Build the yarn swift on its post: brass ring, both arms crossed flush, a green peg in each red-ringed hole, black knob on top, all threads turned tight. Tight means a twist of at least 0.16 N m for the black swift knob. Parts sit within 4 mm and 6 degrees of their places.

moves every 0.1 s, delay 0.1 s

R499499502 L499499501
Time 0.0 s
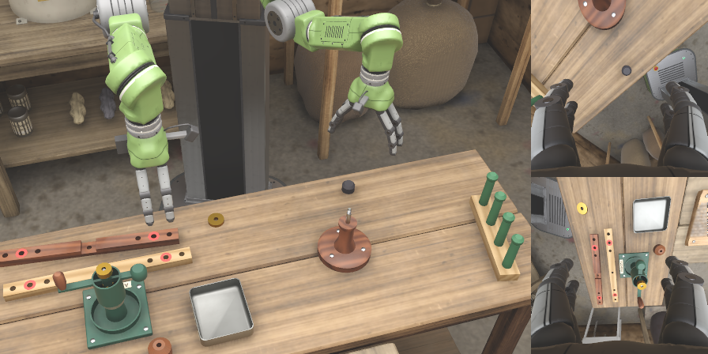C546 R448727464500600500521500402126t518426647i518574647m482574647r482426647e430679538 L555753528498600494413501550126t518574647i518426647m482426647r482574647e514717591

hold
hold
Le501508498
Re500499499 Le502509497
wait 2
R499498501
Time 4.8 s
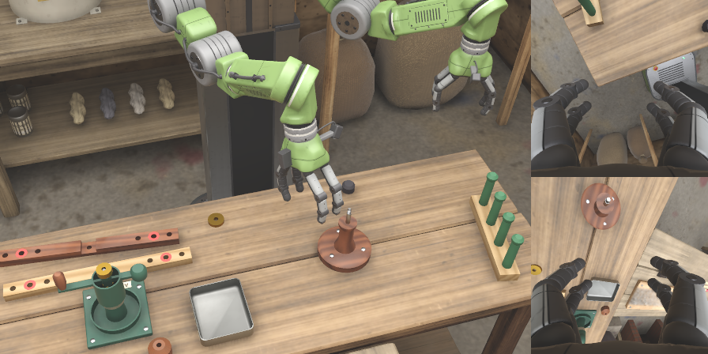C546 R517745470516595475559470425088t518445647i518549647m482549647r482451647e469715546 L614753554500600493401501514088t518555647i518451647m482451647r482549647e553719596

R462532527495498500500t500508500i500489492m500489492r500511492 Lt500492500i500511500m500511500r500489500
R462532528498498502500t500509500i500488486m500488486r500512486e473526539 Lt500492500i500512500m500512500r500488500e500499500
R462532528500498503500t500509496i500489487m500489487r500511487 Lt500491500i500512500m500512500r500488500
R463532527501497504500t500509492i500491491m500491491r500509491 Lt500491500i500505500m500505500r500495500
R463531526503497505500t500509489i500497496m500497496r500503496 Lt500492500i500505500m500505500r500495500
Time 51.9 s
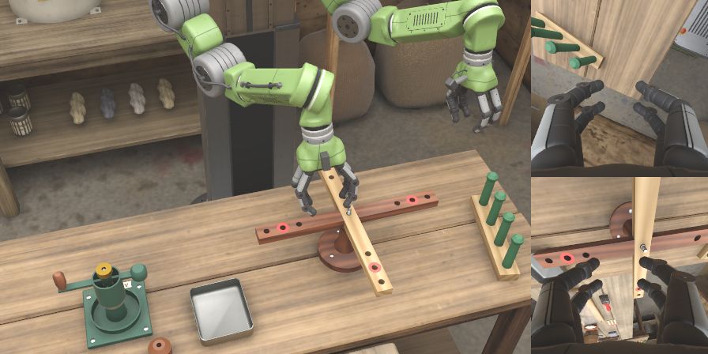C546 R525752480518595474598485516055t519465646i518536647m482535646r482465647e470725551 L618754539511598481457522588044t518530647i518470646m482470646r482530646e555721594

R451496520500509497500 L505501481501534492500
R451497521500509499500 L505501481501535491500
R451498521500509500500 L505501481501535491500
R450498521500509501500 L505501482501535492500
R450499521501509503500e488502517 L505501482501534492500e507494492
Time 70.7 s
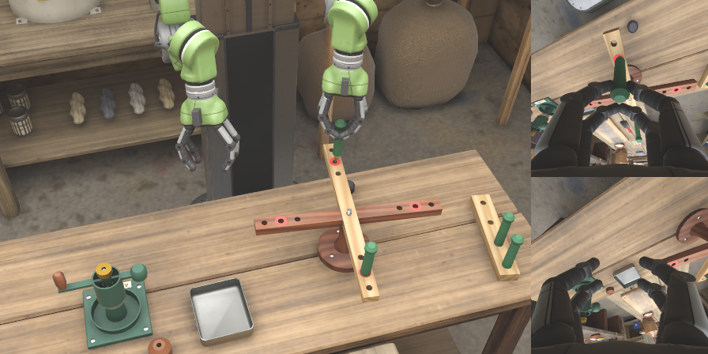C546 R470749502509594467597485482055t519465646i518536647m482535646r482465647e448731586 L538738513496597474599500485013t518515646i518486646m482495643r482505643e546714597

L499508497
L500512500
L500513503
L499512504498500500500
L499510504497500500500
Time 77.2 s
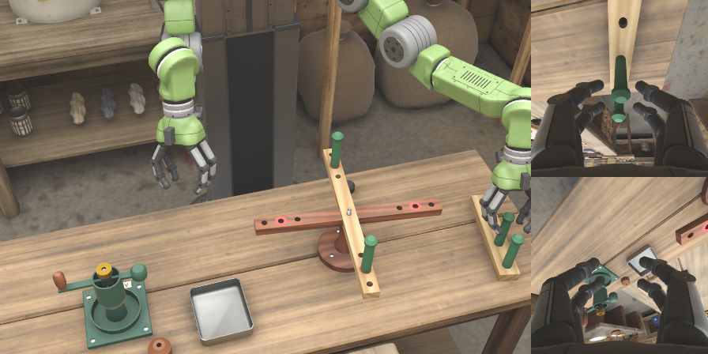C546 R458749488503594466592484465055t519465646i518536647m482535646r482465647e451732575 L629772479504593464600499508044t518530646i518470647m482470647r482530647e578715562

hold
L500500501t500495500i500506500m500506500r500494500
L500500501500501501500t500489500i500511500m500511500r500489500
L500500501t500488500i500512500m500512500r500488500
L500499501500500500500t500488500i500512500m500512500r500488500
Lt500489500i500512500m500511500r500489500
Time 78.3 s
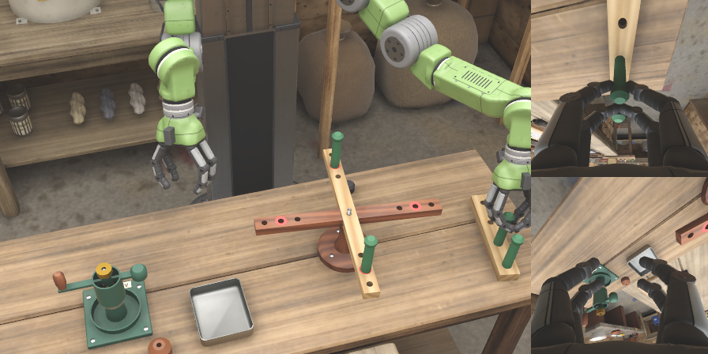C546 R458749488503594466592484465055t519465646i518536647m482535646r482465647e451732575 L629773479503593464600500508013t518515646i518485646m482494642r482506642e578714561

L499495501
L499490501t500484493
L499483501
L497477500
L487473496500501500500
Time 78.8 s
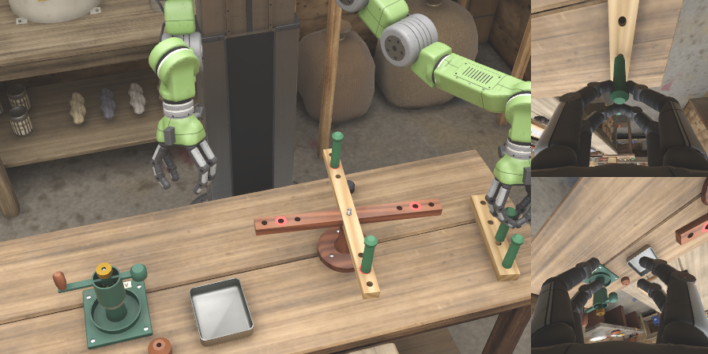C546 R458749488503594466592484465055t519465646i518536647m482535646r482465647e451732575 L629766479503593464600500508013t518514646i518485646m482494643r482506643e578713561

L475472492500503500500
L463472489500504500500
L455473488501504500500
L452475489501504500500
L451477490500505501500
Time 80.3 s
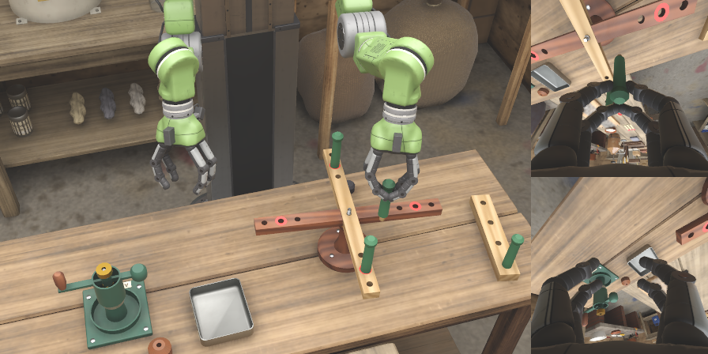C546 R458749488503594466592484465055t519465646i518536647m482535646r482465647e451731575 L552736469494593465598499482013t518514646i518485646m482494643r482506643e550709561

L446493508500505501500
L447495509500505500500
L448498511500505500500
L449501512500506501500
R500499501 L456506512500505501500
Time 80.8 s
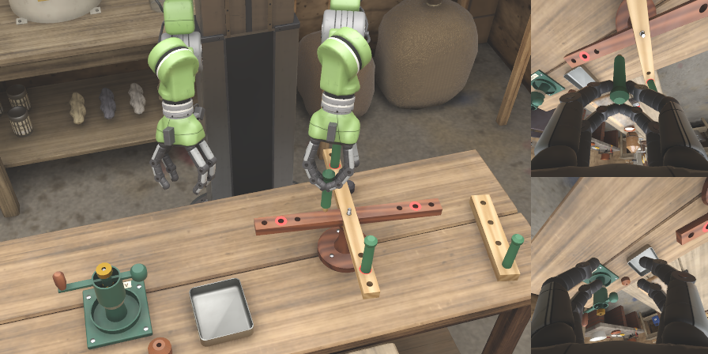C546 R458749488503594466592484465055t519465646i518536647m482535646r482465647e451731575 L523734474491593465596499473013t518514646i518485646m482494643r482506643e540710564

Re500501499 L466509512500504501500e491503509
L479509508
L491507504
L498504502
L501501502
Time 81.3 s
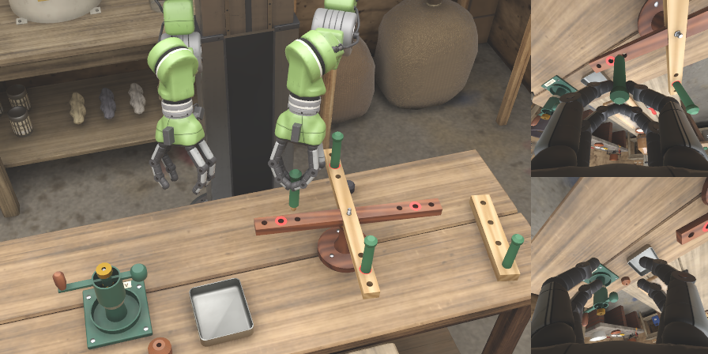C546 R458749488503594466592484465055t519465646i518536647m482535646r482465647e451731575 L513738477489593466595500470013t518514646i518485646m482494643r482506643e537712567

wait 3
L500499501
hold
L501500501
hold
hold
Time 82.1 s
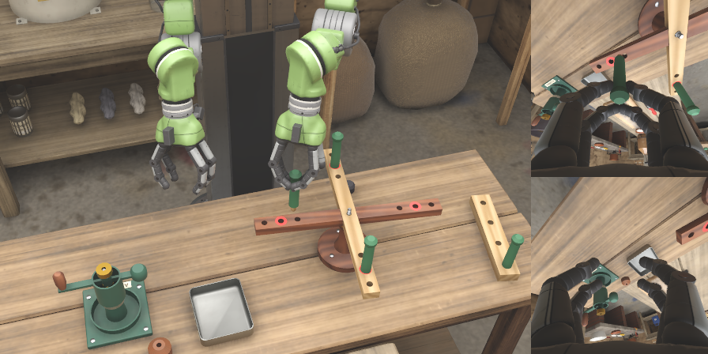C546 R458749488503594466592484465055t519465646i518536647m482535646r482465647e451731575 L513739477489593466595500470013t518514646i518485646m482494643r482506643e538712567

hold
L497500500
L493501497499500499500
L489502495
L486504494
L488506494
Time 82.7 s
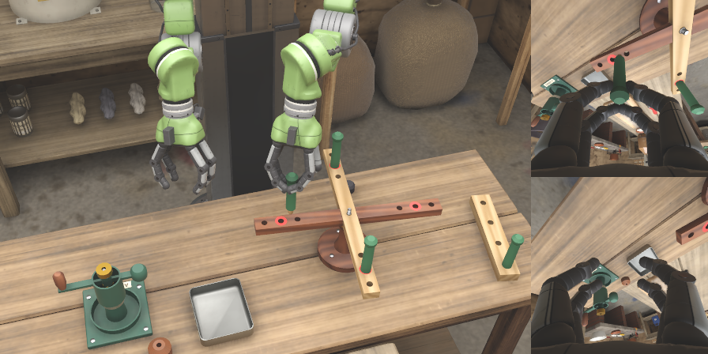C546 R458749488503594466592484465055t519465646i518536647m482535646r482465647e451731575 L510739475490593465595499470013t518514646i518485646m482494643r482506643e536712565

L491509496499500499500
L496512499
L500514501
L501511502
L501507502
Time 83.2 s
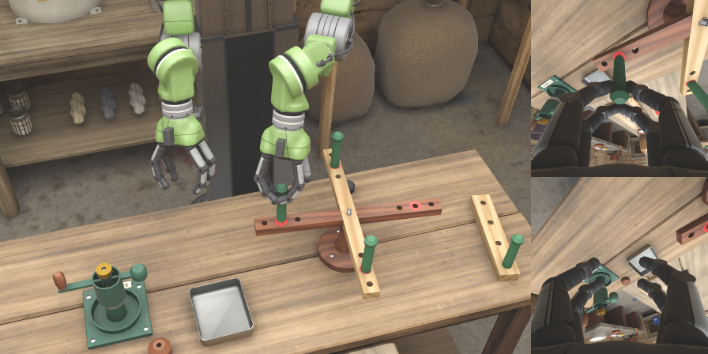C546 R458749488503594466592484465055t519465646i518536647m482535646r482465647e451731575 L506746474491593465595498470013t518514646i518485646m482494643r482506643e535714565

L500503501
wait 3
Lt500492496i500511496m500506497r500494497
Lt500499500i500501500m500501500r500499500
Lt500501500i500499500m500499500r500501500
L501500501t500501500i500499500m500498500r500502500
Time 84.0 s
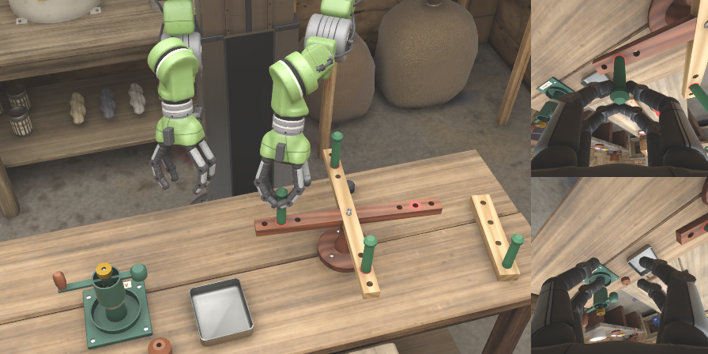C546 R458749488503594466592484465055t519465646i518536647m482535646r482465647e451731575 L506747474491593464595498470017t518516647i518483646m482493643r482507643e535715565

Lt500502500i500498500m500498500r500502500
Lt500503500i500498500m500498500r500502500
Lt500509500i500491500m500488502r500512502
Lt500512500i500487500m500481503r500519503
Lt500510500i500490500m500482503r500518503
Lm500487502r500513502
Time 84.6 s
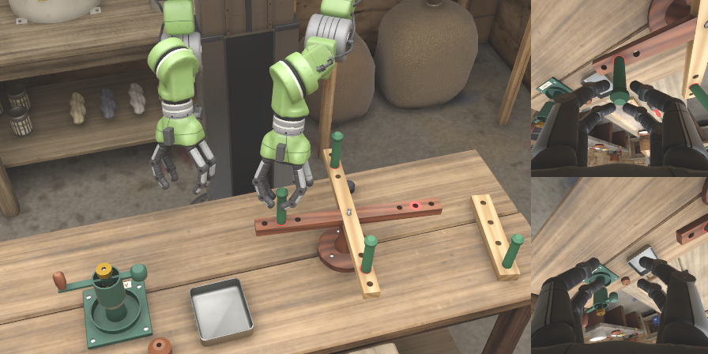C546 R458749488503594466592484465055t519465646i518536647m482535646r482465647e451731575 L506747474491593465595498470037t518526647i518474646m482480645r482520645e535715565

Li500498500
Lt500501500
L500497502
L500493502m500499500r500501500
L501487501
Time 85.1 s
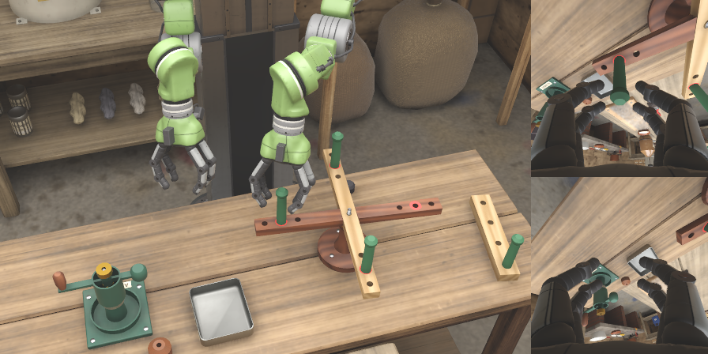C546 R458749488503594466592484465055t519465646i518536647m482535646r482465647e451731575 L506747474491593464595498470044t518530647i518470646m482471647r482529647e535714565

L501479501
L502474501
L506474501500499500500
L517478500501497500500
L531485499502494500500
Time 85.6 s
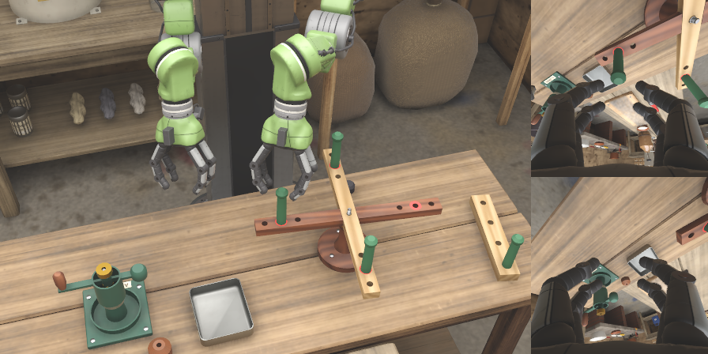C546 R458749488503594466592484465055t519465646i518536647m482535646r482465647e451731575 L508735474491593464596498471044t518530647i518470646m482470647r482530647e535709562

L543493498502491500500
L550500497501490500500
L554503497501489500500
L554506498501489500500
L553508498500489499500
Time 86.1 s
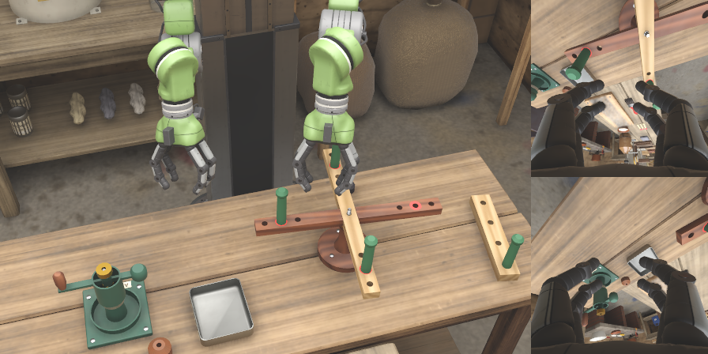C546 R458749488503594466592484465055t519465646i518536647m482535646r482465647e451731575 L533734472496594466599499488044t518530647i518470646m482470647r482530647e543709562

L553509497500489499500
L553510497500489499500
L553510497500489499500
Re500501499 L553511497500489499500e516499498
L553511497499489499500
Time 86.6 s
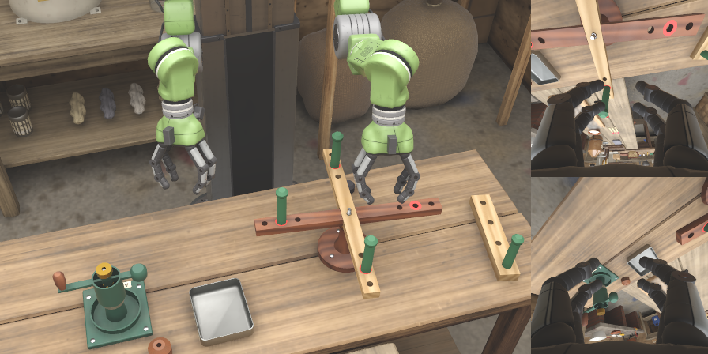C546 R458749488503594466592484465055t519465646i518536647m482535646r482465647e451732575 L562739469504594466600499508044t518530647i518470646m482470647r482530647e552711561

L552511498499490499500
L552512498500490499500
L552512497500489500500
L552513497500489500500
L552513497499489499500
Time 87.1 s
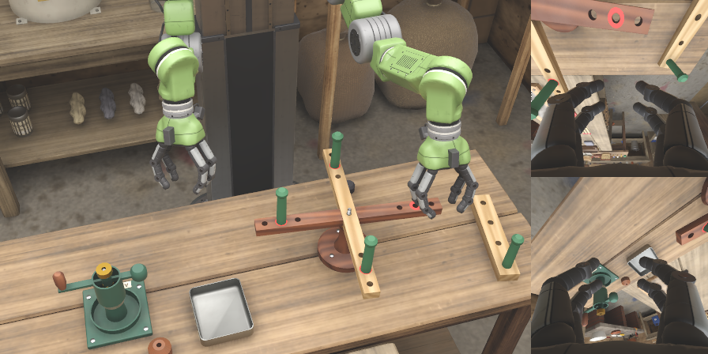C546 R458749488503594466592484465055t519465646i518536647m482535646r482465647e451732575 L591746467510594468596499527044t518530647i518470646m482470647r482530647e562710557

L552514497499489499500
L551515497499490500500
L550516498498490500500
L548517498498490499500
L544519498498491499500
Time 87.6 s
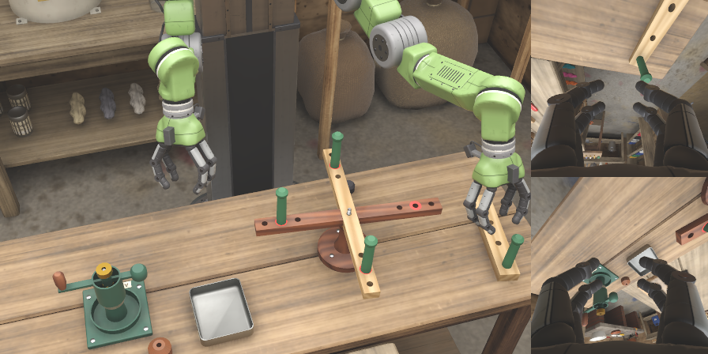C546 R458749488503594466592484465055t519465646i518536647m482535646r482465647e451732575 L620755466516594469589500545044t518530647i518470646m482470647r482530647e574708551

L532521498498493499500
L516523499
L505523500499499499500
L500522501
L498519501
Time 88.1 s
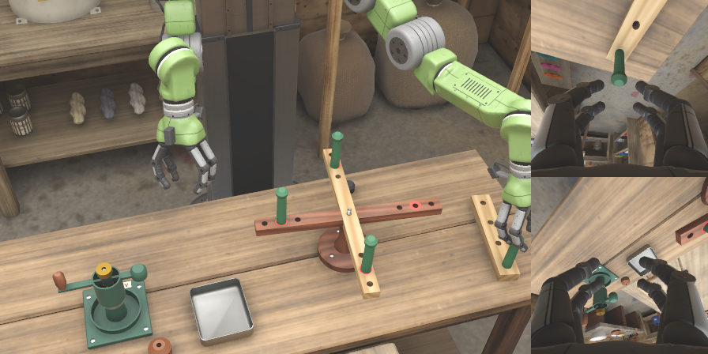C546 R458749488503594466592484465055t519465646i518536647m482535646r482465647e451732575 L632767464519593469585500552044t518530647i518470646m482470647r482530647e579708549

L498513501
L499506500
hold
hold
hold
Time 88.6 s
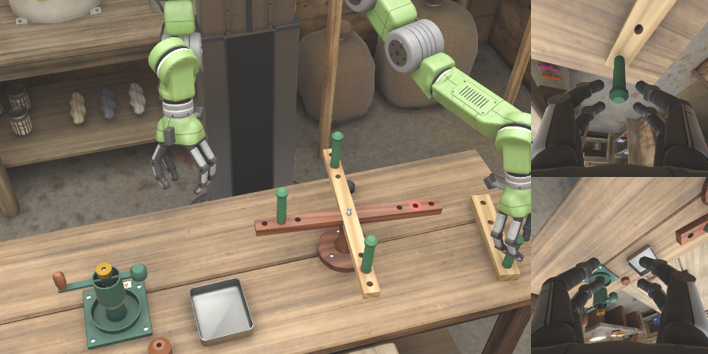C546 R458749488503594466592484465055t519465646i518536647m482535646r482465647e451732575 L632773464519593469585500552044t518530647i518470646m482470647r482530647e578709549

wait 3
L499499501
hold
hold
Lt500494500i500505500m500506500r500494500
Lt500489500i500511500m500511500r500489500
Lt500488500i500512500m500512500r500488500
Lt500488500i500512500m500512500r500488500
Lt500489500i500512500m500511500r500489500
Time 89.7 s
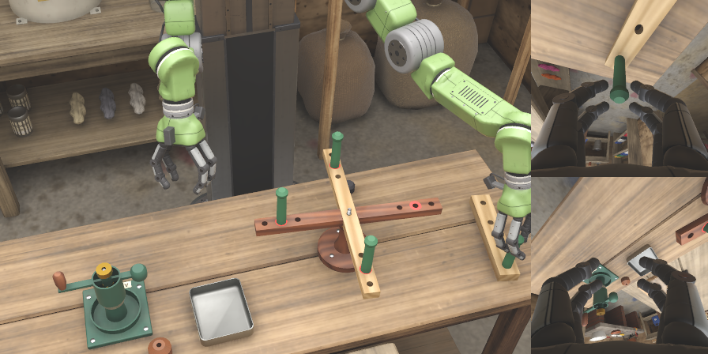C546 R458749488503594466592484465055t519465646i518536647m482535646r482465647e451732575 L631773464519593469585500552023t518519647i518480647m482480647r482520647e578709549

Lt500496498i500506498m500507498r500493498
Lt500491496i500514494m500513494r500487494
Lt500486492i500522488m500518490r500482490
L499496501t500485493
L499493501t500483493i500522490m500513494r500487494
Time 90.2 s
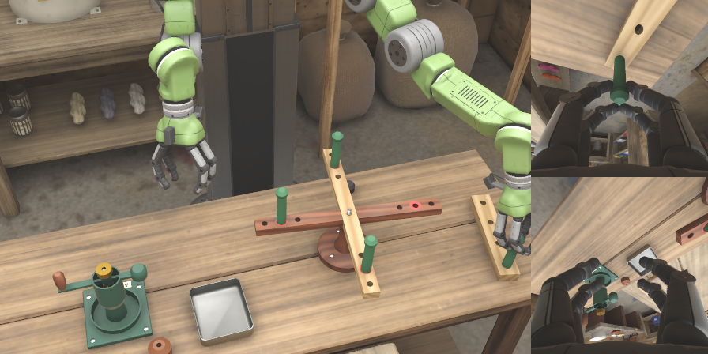C546 R458749488503594466592484465055t519465646i518536647m482535646r482465647e451732575 L631773464519593469585500552013t518515646i518485646m482494642r482506642e578709550

L499486501
L498478502
L493469504t500484493
L485463509500502500500
L476460514501504500500
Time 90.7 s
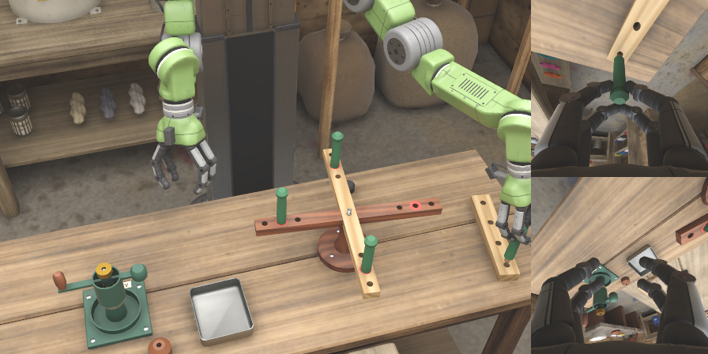C546 R458749488503594466592484465055t519465646i518536647m482535646r482465647e451732575 L630762465520593469585500552013t518514646i518485646m482494643r482506643e576709552

L468460518501506500500
L464463521501506500500
L461466522501506501500
L459470523501507501500
L457474524500508501500
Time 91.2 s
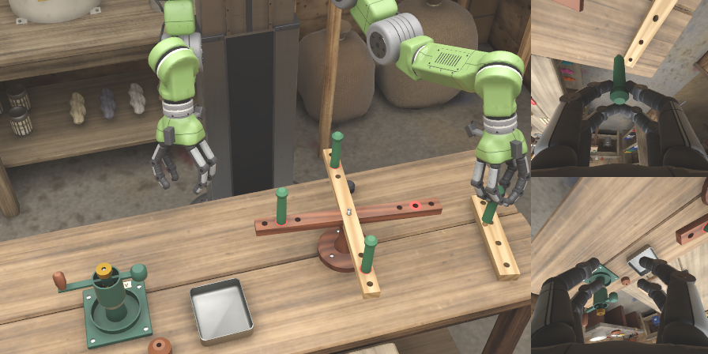C546 R458749488503594466592484465055t519465646i518536647m482535646r482465647e451732575 L612742475516593467590499543013t518514646i518485646m482494643r482506643e567711561

L455479525500508500500
L454485526501508500500
L458494524501507501500
L466504520501506501500
L477510513501504501500
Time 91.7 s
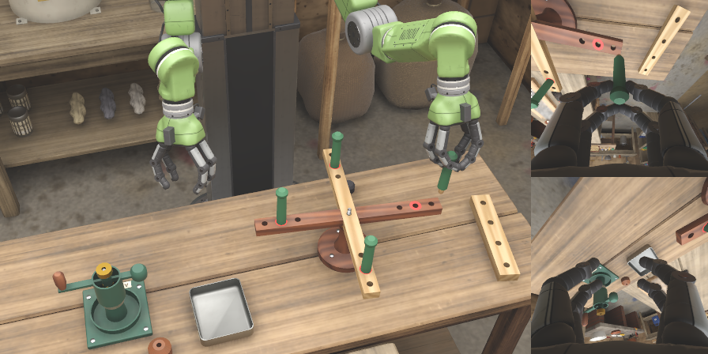C546 R458749488503594466592484465055t519465646i518536647m482535646r482465647e451732574 L589734488512593465595499530013t518514646i518485646m482494643r482506643e557714574

L489510506
L497507502
L499504502
hold
hold
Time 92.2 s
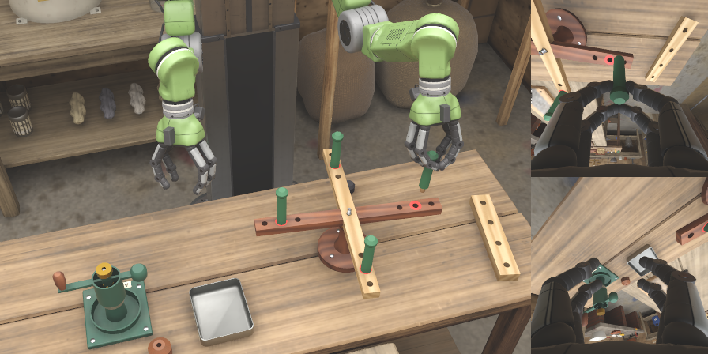C546 R458749488503594466592484465055t519465646i518536647m482535646r482465647e451732574 L585738490510593465596500528013t518514646i518485646m482494643r482506643e555716576

hold
hold
hold
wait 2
L500500501
L500500501
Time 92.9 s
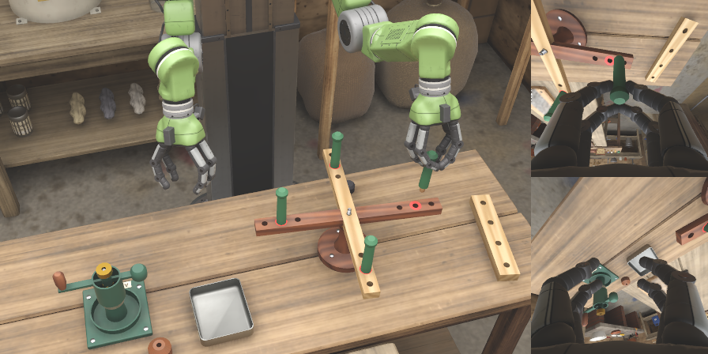C546 R458749488503594466592484465055t519465646i518536647m482535646r482465647e451732574 L584738490510593465596500528013t518514646i518485646m482494643r482506643e555716576

hold
hold
Re500505496 L498500498500500499500
L495501494
L492503489500500499500
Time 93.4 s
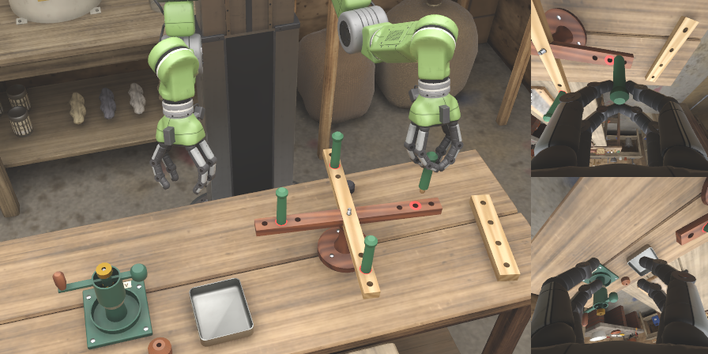C546 R458749488503594466592484465055t519465646i518536647m482535646r482465647e451733574 L584739489511593465596499528013t518514646i518485646m482494643r482506643e555717575

L490503487499500498500
L492506490
L494509494
L497512497
L499514500
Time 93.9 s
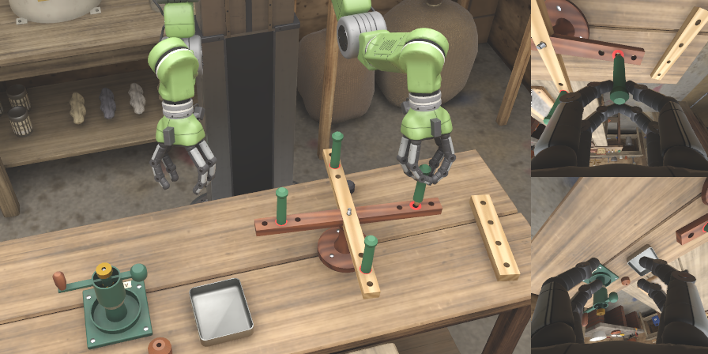C546 R458749488503594466592484465055t519465646i518536647m482535646r482465647e451733574 L580743484513593465596497528013t518514646i518485646m482494643r482506643e554719573

L500512501
L500508501
L499503501
hold
hold
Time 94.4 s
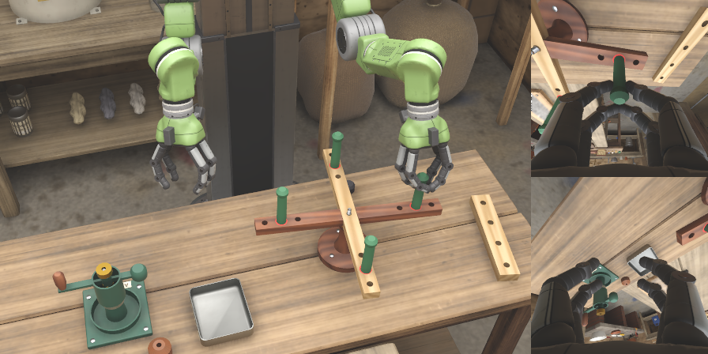C546 R458749488503594466592484465055t519465646i518536647m482535646r482465647e451733574 L580747484513593465596498528013t518514646i518485646m482494643r482506643e554720574

hold
L500500502
L500500503500499500500
L500500505500497500500
L499499506500496500500
L499499507500495500500
L499499508500495500500
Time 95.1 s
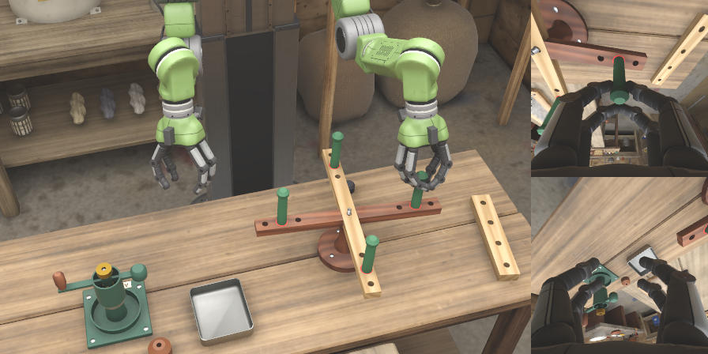C546 R458749488503594466592484465055t519465646i518536647m482535646r482465647e451733574 L580747486514593465595498532013t518514646i518485646m482494643r482506643e553721576

L499500508500495500500
L499500506500496500500
L499500504500497500500
L499499504500498500500
hold
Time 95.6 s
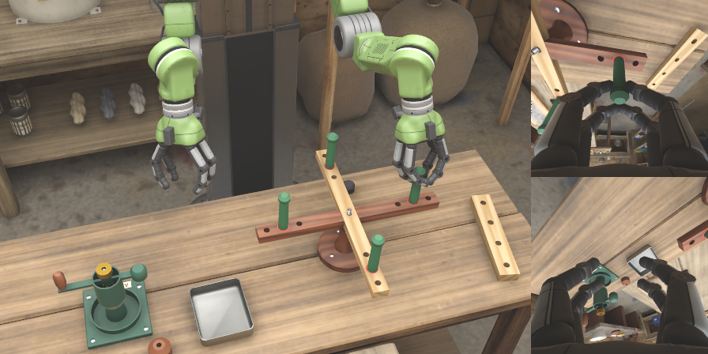C546 R458749488503594466592484465055t519465646i518536647m482535646r482465647e451733574 L580747488517593466592498539013t518514646i518485646m482494643r482506643e552721578

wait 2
Lt500485493i500521491m500512494r500488494
Lt500493497i500510496m500506497r500494497
L500500501t500501500i500500501m500500501r500500501
Li500499500m500499500r500501500
Lt500501500i500499500m500498500r500502500
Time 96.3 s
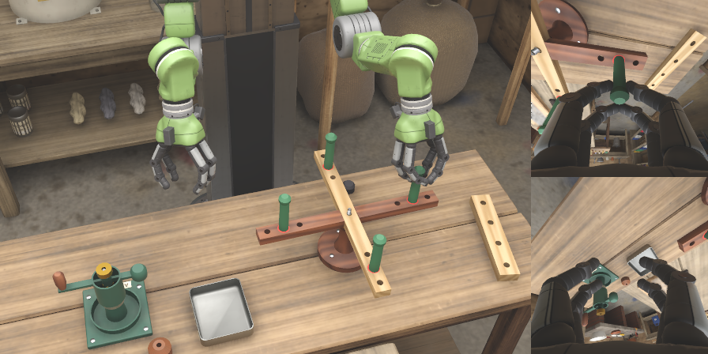C546 R458749488503594466592484465055t519465646i518536647m482535646r482465647e451733574 L580747489517593466592498540016t518516647i518484647m482493644r482507644e552721578

Lt500502499i500498499m500498499r500502499
Lt500503500i500497500m500497500r500503500
Lt500509500i500490500m500487502r500513502
Lt500514500i500486500m500480503r500520503
Lt500511500i500489500m500481503r500519503
